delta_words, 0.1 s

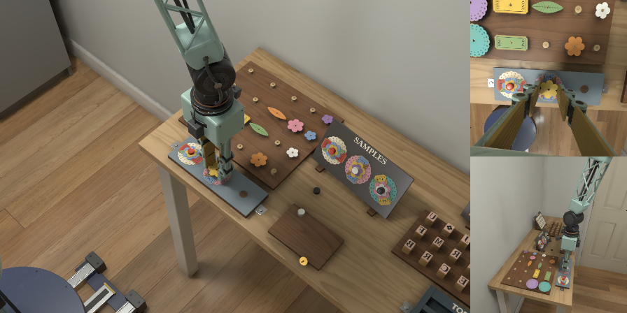R -58 1131 785, 0 100 0, 68 0 -73, 39. Base. Camera 1185, -1 81 58, 100 1 0

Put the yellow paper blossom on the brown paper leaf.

R down 1 tipaway 0 close 3 B500500500
